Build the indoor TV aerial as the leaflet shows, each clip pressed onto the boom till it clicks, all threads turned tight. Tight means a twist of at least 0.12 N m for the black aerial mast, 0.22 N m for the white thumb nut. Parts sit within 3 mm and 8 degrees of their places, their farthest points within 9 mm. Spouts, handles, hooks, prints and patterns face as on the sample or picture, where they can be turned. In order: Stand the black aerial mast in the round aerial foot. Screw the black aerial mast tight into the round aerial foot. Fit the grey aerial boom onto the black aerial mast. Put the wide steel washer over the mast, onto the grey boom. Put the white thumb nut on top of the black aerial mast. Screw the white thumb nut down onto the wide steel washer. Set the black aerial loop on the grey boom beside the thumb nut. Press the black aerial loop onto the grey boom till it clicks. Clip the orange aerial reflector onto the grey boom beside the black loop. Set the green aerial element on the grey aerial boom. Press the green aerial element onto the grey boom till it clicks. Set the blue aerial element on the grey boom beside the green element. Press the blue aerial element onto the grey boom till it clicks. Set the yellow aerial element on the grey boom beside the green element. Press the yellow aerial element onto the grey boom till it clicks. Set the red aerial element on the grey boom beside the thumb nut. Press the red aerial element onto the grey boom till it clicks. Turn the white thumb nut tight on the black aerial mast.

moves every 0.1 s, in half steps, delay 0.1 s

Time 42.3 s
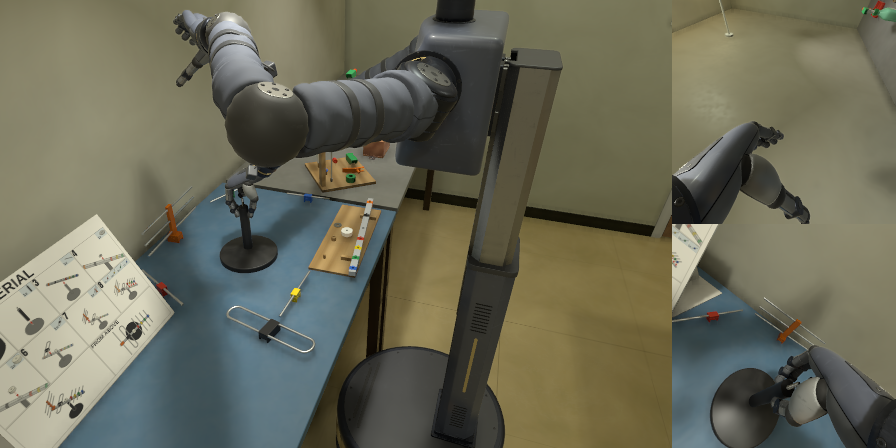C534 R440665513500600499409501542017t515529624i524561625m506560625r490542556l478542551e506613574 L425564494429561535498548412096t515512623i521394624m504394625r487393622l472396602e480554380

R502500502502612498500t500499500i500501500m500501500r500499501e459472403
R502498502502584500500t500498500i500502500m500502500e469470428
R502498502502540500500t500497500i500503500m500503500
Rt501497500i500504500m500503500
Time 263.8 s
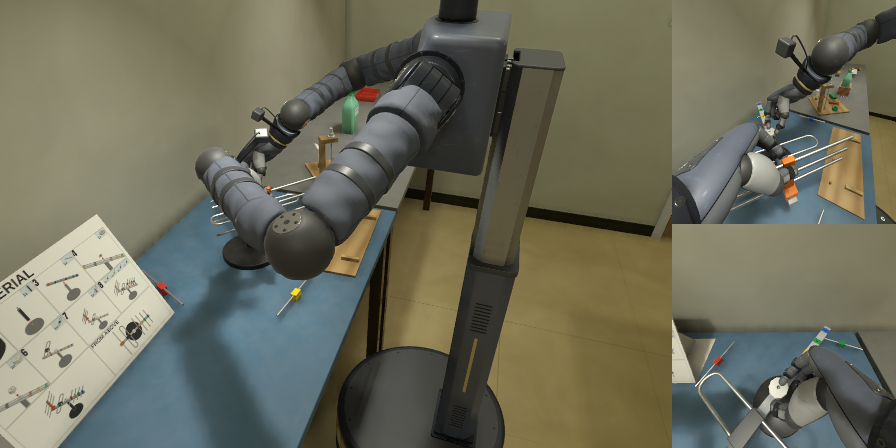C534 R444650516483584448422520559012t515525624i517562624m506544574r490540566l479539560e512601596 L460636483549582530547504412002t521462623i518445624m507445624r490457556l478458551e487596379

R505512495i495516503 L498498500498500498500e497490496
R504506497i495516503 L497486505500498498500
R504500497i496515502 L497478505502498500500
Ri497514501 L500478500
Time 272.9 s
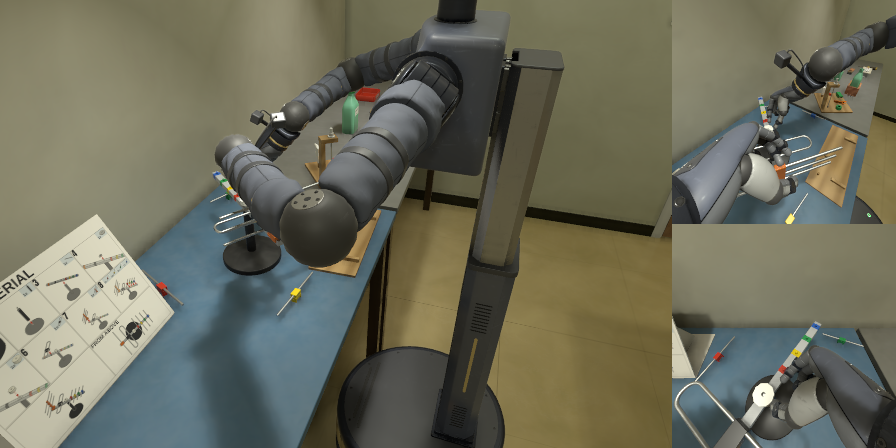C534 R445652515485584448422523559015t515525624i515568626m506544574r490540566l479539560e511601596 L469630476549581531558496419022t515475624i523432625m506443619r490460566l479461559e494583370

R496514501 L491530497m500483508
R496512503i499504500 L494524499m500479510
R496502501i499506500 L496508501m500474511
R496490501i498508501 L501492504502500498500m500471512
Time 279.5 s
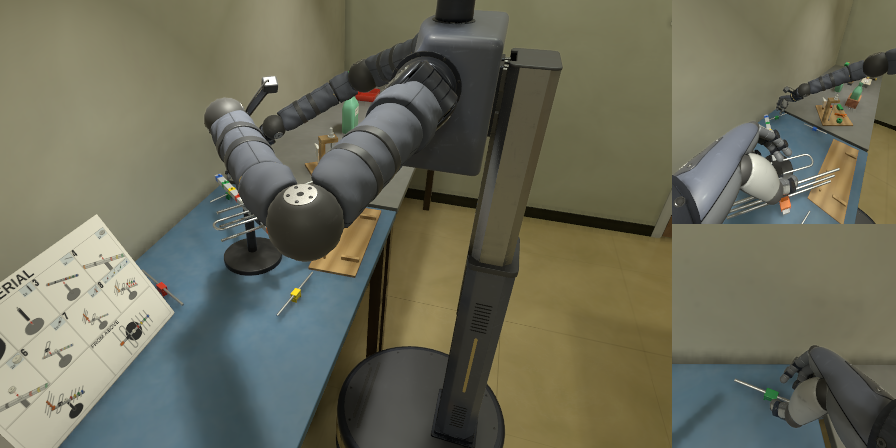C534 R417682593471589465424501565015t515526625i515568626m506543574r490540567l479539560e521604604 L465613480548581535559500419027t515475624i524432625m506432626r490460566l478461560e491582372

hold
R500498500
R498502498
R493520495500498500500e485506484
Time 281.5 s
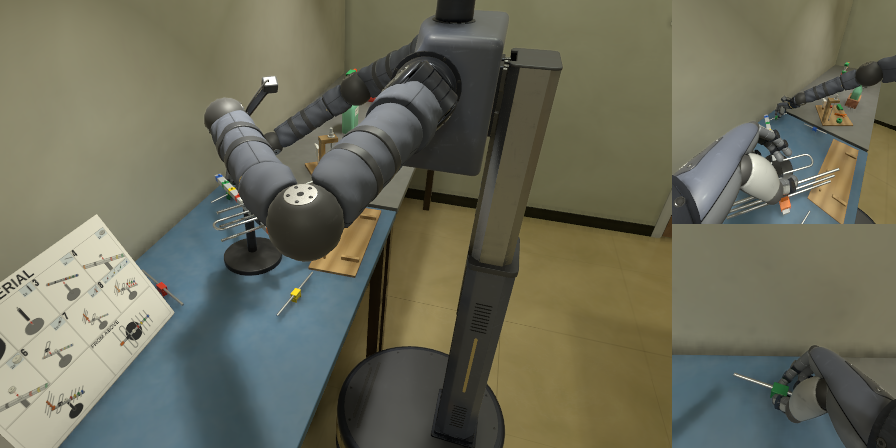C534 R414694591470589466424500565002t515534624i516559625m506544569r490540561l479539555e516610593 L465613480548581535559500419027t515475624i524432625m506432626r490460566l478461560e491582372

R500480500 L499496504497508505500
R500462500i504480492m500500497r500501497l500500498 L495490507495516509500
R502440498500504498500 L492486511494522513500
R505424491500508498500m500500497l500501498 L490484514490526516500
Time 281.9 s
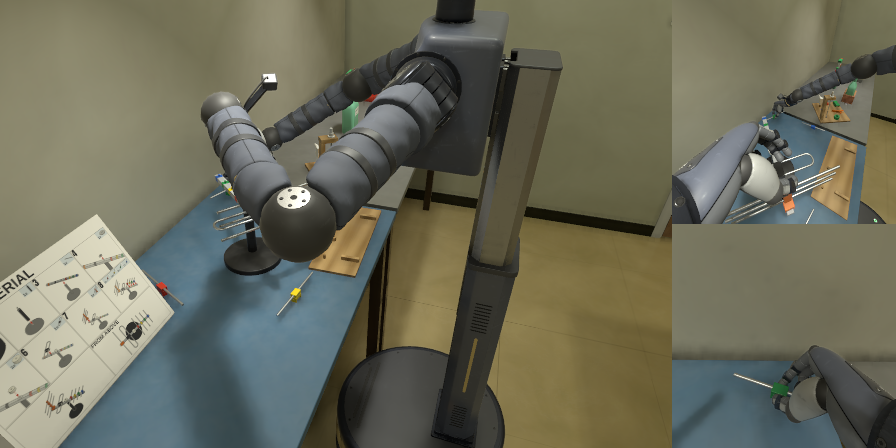C534 R414689590470589466424500565002t515534624i516559625m507544566r490540558l479539553e517609596 L464612480546584529552501415027t515475624i524432625m506432626r490460566l478461560e488584374

R511412478500510500500e523464547 L490482516490528518500
R517410465500510500500t503520493m500501498r499501499e520464541 L490482516490530518500
R521414452500512500500e517472530 L492484513490530516500
R524422442500512500500t505520493l500501499e507478517 L492484513490528516500
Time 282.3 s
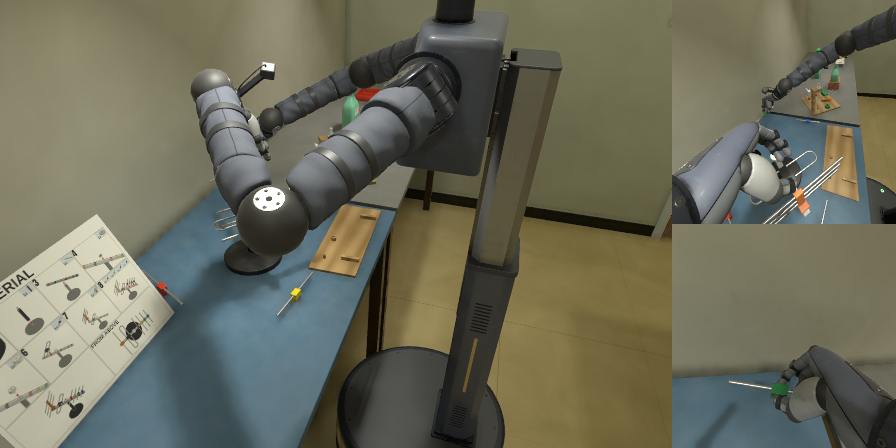C534 R417670585468589468430500571002t514534624i518559626m507545563r490541557l479540552e522602606 L461608483540591513533499406027t515475624i524432625m506432626r490460566l478461560e479588382

R526432429500512498500r500502499 L492486511492526515500
R525436423498512498500 L493488509494522513500
R522442418498512498500 L495490507496516511500
R520448414500512498500 L497492507495512509500
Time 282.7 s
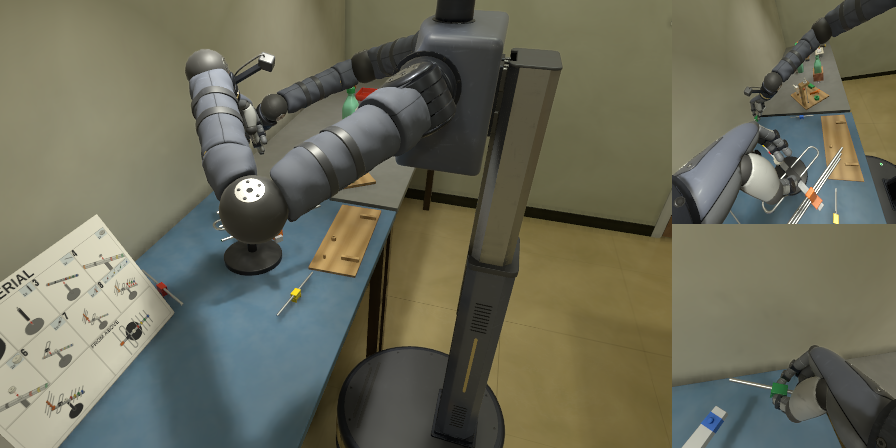C534 R422655570465589471437500578003t515534624i518559626m507545563r490543556l478541551e522598608 L459606485531595502516497401027t515475624i524432625m506432626r490460566l478461560e472589390

R515458409500512498500e460498465 L499496504
R510472407500512500500e455500456
R507490414500510500500t505520493l500501500e456508450 L500500498500502500500
R505506424500508498500
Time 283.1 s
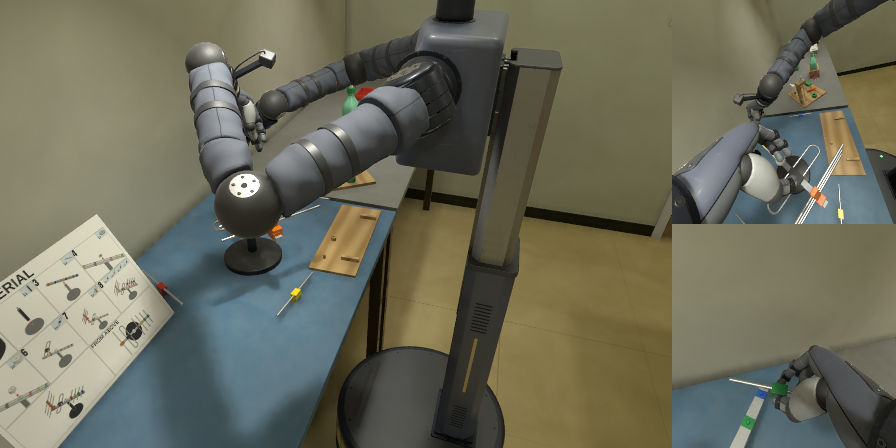C534 R425647551462589474444500583003t515534624i518559626m507545563r490543556l478541551e515598602 L459605486529596499512495401027t515475624i524432625m506432626r490460566l478461560e470589393

R504514443500506498500
R502512459500504500500
R501508480
R501502494
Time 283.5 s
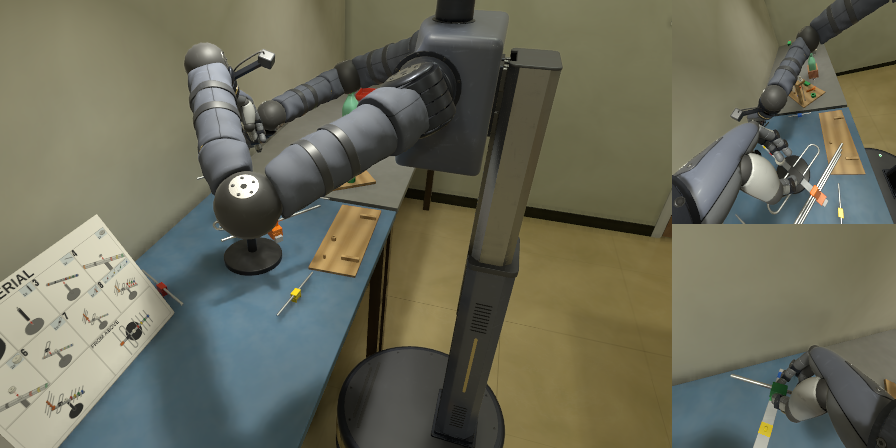C534 R425650540462589476448501585003t517534624i518559626m507545563r490543556l478542551e509601593 L459605485529596498511495401027t515475624i524432625m506432626r490460566l478461560e470589393

R502500500
hold
hold
Rt505520493
R500502500500502500500
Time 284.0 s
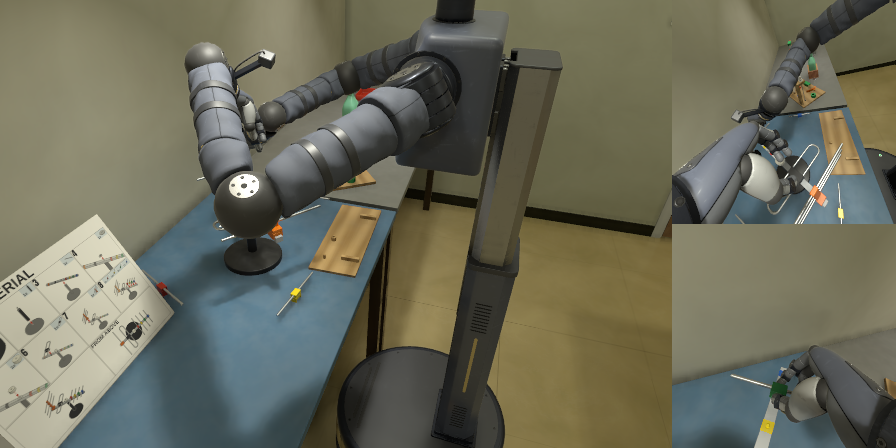C534 R426650540462589476448501585003t517534624i518559626m507545563r490543556l478542551e509602592 L459605486529596498511495401027t515475624i524432625m506432626r490460566l478461560e470589393

R498506500502506498500
R498510500502508498500
R498510498502506498500
R498508500502504498500
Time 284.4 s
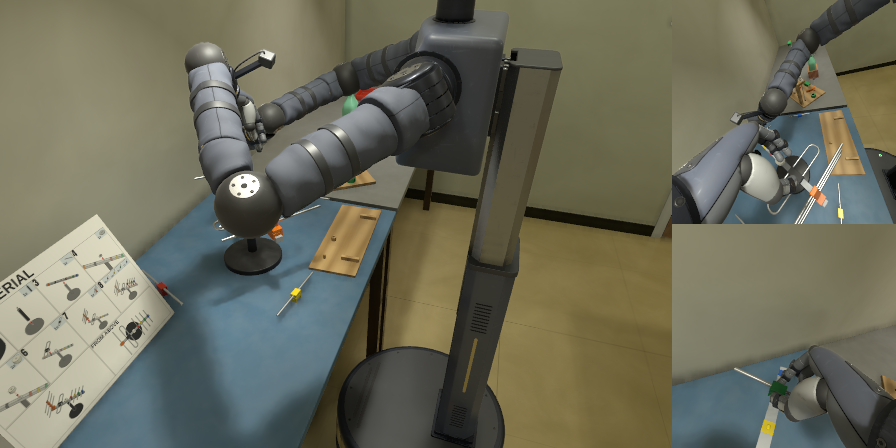C534 R425651540462590478451501587003t520534624i518559626m507545563r490543556l478542551e508602590 L459605486529596498511495401027t515475624i524432625m506432626r490460566l478461560e470589393

R500508500
R500510500t500520493
R500510500
R500508500
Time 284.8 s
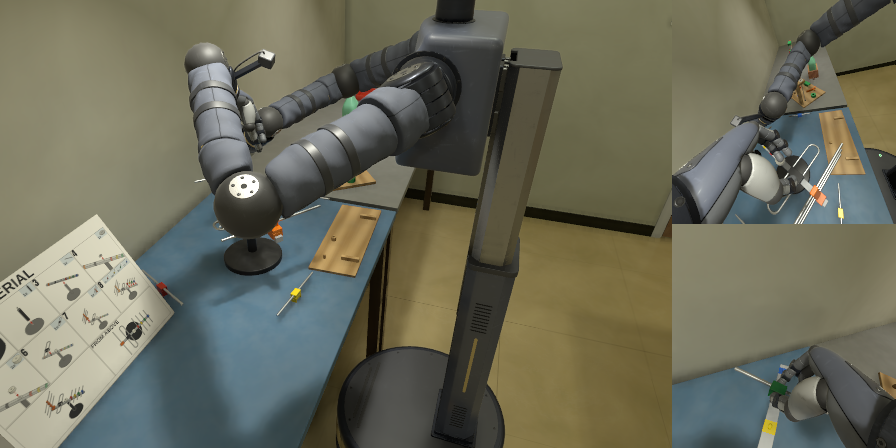C534 R425653540463590479452500588003t520534624i518559626m507545563r490543556l478542551e507603589 L459605485529596498511495401027t515475624i524432625m506432626r490460566l478461560e470589393

R502508500
hold
R502506502
hold
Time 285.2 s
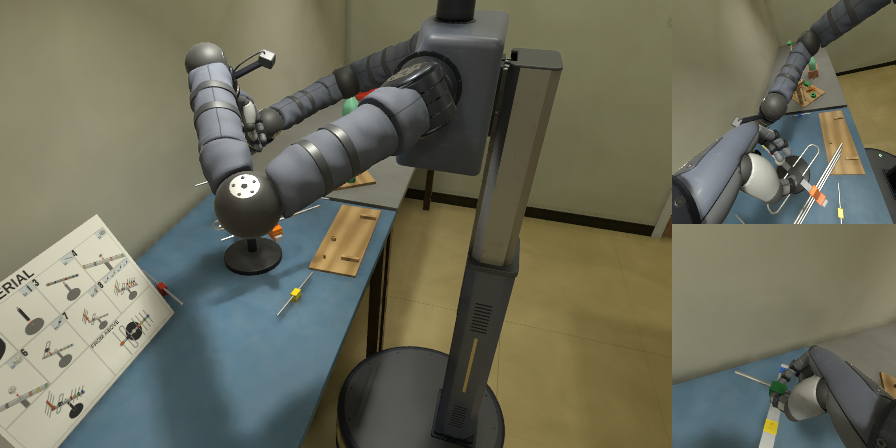C534 R425654540462590479452500588003t519534624i518559626m507545563r490543556l478542551e508604589 L459605485529596499511495401027t515475624i524432625m506432626r490460566l478461560e470589393

R502502502
R502494500e496492503
R500492502500498502500e499490506
R500494502499492506500
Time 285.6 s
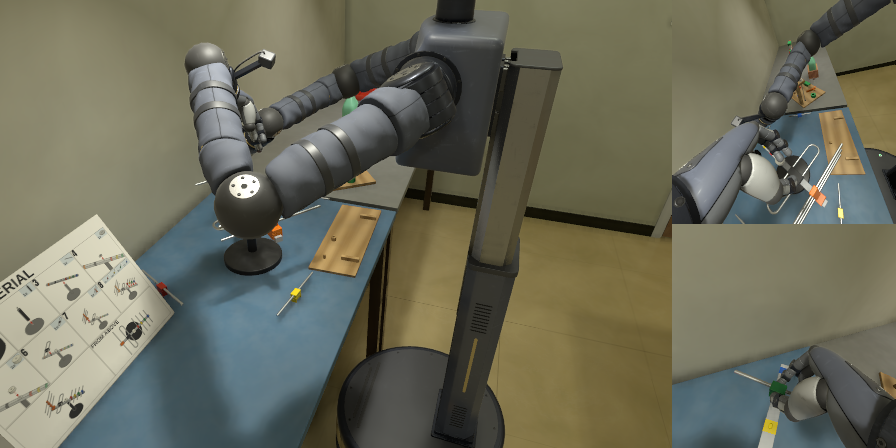C534 R425653540463590479452500588003t519534624i518559626m507545563r490543556l478542551e507603589 L459605485529596498511495401027t515475624i524432625m506432626r490460566l478461560e470589393

R502498502498488510500
R505500503498488512500
R505500503498488512500
R502500502499490508500
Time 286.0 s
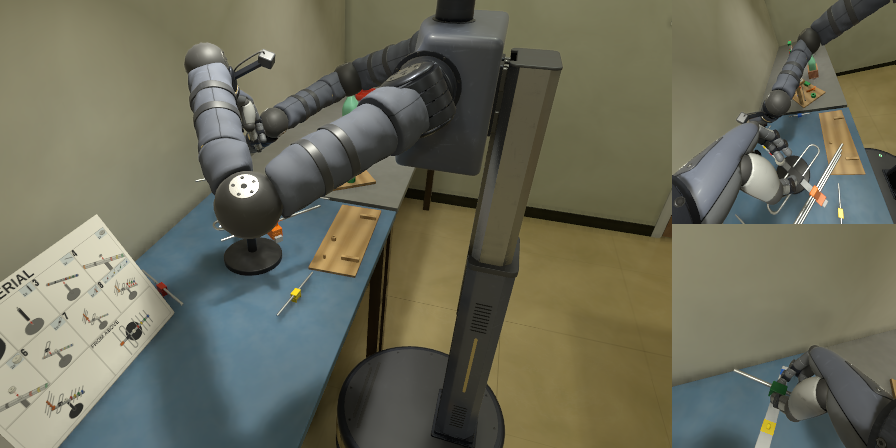C534 R425652540458588476446498584003t519534624i518559626m507545563r490543556l478542551e510603593 L459605486529596499511495401027t515475624i524432625m506432626r490460566l478461560e470589393

R502502500499492506500
R500506500
R500510500
R500510500
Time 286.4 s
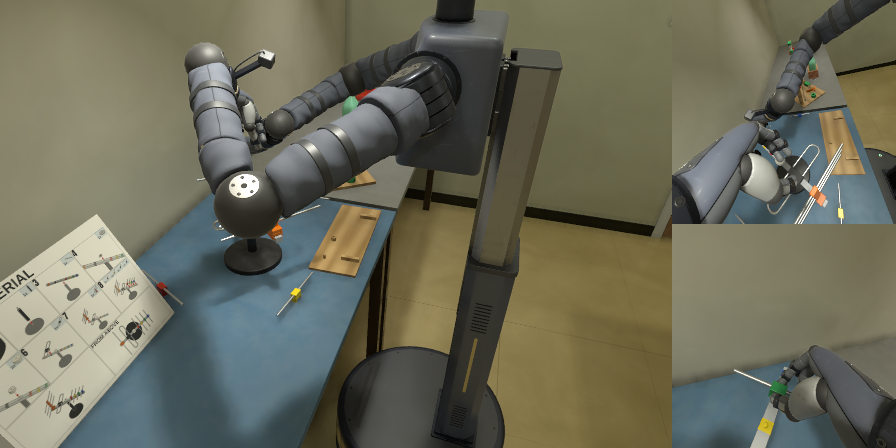C534 R425653540456585472442496581003t519534624i518559626m507545563r490543556l478542551e513604595 L459605486529596498511495401027t515475624i524432625m506432626r490460566l478461560e470589393

R502512502
R500506500
hold
hold
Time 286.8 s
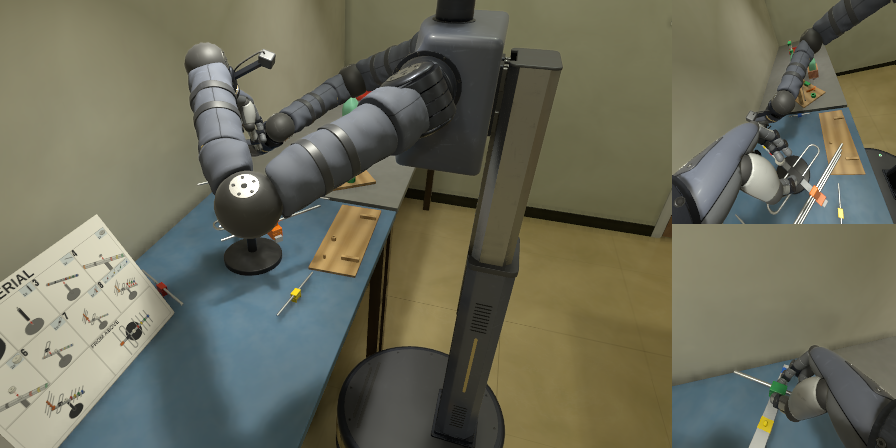C534 R426655540456585472442496581003t518534624i518559626m507545563r490543556l478542551e513605595 L459605486529596498511495401027t515475624i524432625m506432626r490460566l478461560e470589393

R500502500t501515495i501484494 L495526507498504500500
Rt500505498i500495498 L490554514496508503500
Rt500499500i500501500 L487578518492516503500
R500500500t500498500i500502500 L483592519489524506500
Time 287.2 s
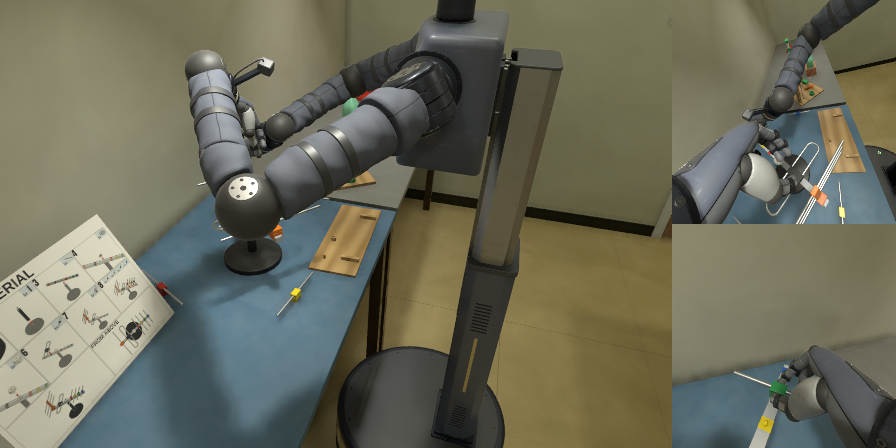C534 R426655540455585473442496581003t518534624i518559626m507545563r490543556l478542551e513605595 L458610487528596496508494401027t515475624i524432625m506432626r490460566l478461560e469591395

R500490498t500497500i500503500 L486598516487528508500
R497478496t500496500i500504500 L492598511487528508500
R499472496t499493500i499507500m500499505r500498503l501498504e490484501 L497588507487524508500
R503474493500500498500t498495500i498505500m500498507r500497504l500499503 L502576502489522506500
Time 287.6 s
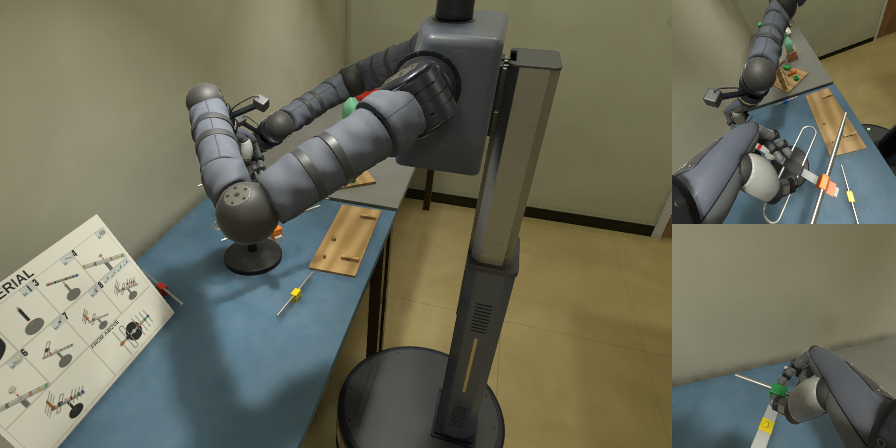C534 R425653540456585472442496581008t518530624i518563626m507545563r490543556l478542551e512604595 L455631490522596483489485402027t515475624i524432625m506432626r490460566l478461560e467598403

R506484489495500497500t498497500m500498508r500499505l501498506 L504558499493518505500e498512514
R510492484491500493500t498499500i498501500m500500506r500499503 L504544499495512505500
R512498484491500493500m500501504l500499502 L502534500
R508504487493500495500t499500500m500500502r500500502l500500502 L502528500500502500500
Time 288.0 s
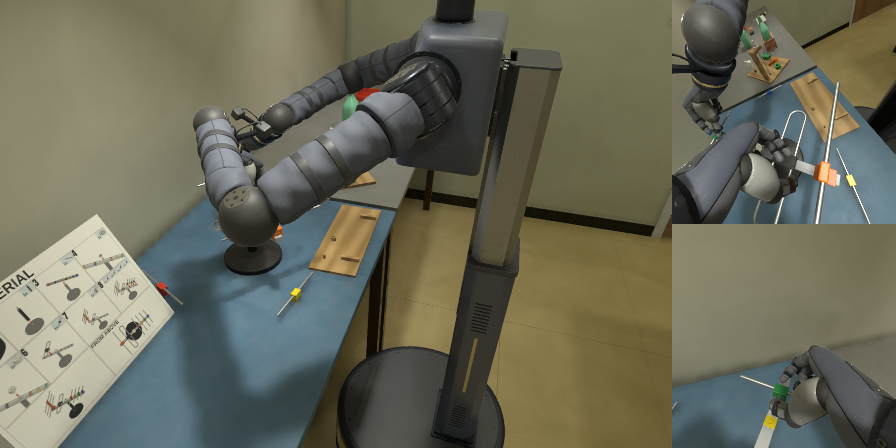C534 R427649538458586470442500581015t516526624i516568626m507543571r490541561l479540556e511602595 L455644490515595474477478405027t515475624i524432625m506432626r490460566l478461560e467602406

R505516493m500500502r500500502 L500522500
R504526501499500496500l501499502 L498516500
R505532505r500500502l501500502 L496514501
R507540505499500494500r500500502 L494512499
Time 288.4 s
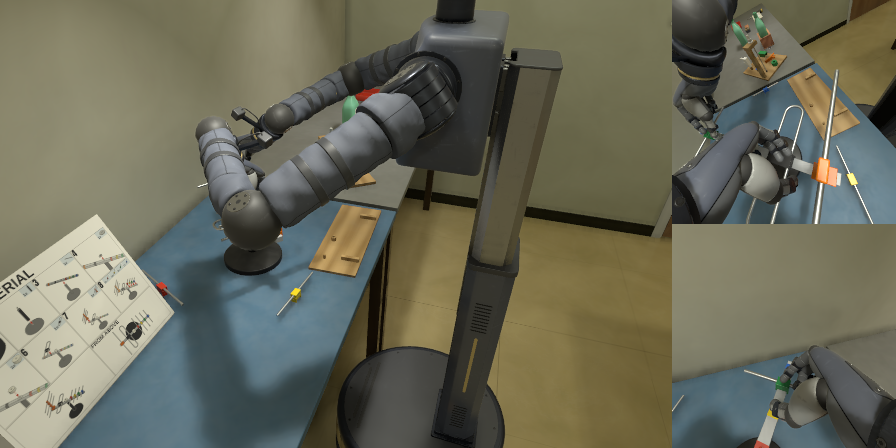C534 R428651536460585467442503581015t516525624i516568626m507543574r490540563l478539558e512603595 L455649490515595474476478405027t515475624i524432625m506433625r490460566l478461560e467604407

R507550505499502490500i498501500r500500502l500500501 L494514499m500498501
R507558503i498501500 L491518497m500497501
R506558501498500488500i497503501 Lm501495502
R508554497i497505502e501508496 Lm501493504
